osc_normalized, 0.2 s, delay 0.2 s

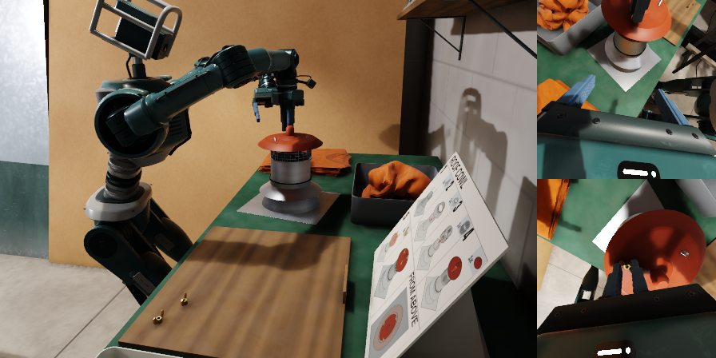R 475 -8 1053, 1 -1 -100, 53 -85 1, 17. L 441 173 1056, 11 -71 -69, -99 -15 1, 104. Base. Camera 361 -1238 1311, 4 94 -33, 100 -5 -3

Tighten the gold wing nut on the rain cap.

[0.000, 0.000, 0.000, 0.000, -0.001, -0.204, 0.77, 0.000, 0.000, 0.000, 0.000, 0.000, 0.000, -0.89, 0.000, 0.000, 0.000]
